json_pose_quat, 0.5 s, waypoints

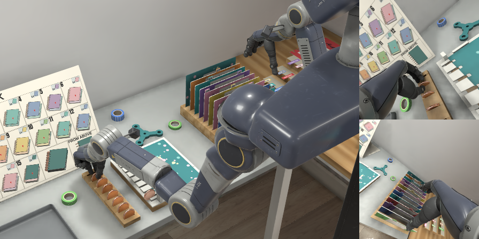R 481 -220 1127, 0 0 -100, 100 0 0, 96, tips 15 -12 123, 21 106 124, 4 106 125, -13 107 122, -28 104 102. L 614 277 845, -1 0 -100, -100 1 1, 12, tips 15 -33 124, 24 -60 125, 7 -60 126, -10 -40 66, -22 -39 60. Base. Camera -526 851 2049, 62 -48 -62, -59 -81 3
{"right": {"position": [0.481, -0.220, 1.127], "rotation": [0.001, -0.707, -0.707, 0.001], "gripper": 0.096, "thumb": [0.015, -0.012, 0.123], "index": [0.021, 0.106, 0.124], "middle": [0.004, 0.106, 0.125], "ring": [-0.013, 0.107, 0.122], "little": [-0.028, 0.104, 0.102]}, "left": {"position": [0.614, 0.277, 0.845], "rotation": [0.002, 0.704, -0.710, -0.002], "gripper": 0.012, "thumb": [0.015, -0.033, 0.124], "index": [0.024, -0.060, 0.125], "middle": [0.007, -0.060, 0.126], "ring": [-0.010, -0.040, 0.066], "little": [-0.022, -0.039, 0.060]}, "base": [0.000, 0.000, 0.000]}

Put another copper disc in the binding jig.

{"left": {"position": [0.613, 0.276, 0.839], "rotation": [0.001, 0.704, -0.710, -0.001], "gripper": 0.003, "thumb": [0.015, -0.038, 0.124], "index": [0.023, -0.055, 0.125], "middle": [0.007, -0.054, 0.126], "ring": [-0.010, -0.040, 0.065], "little": [-0.021, -0.039, 0.060]}}
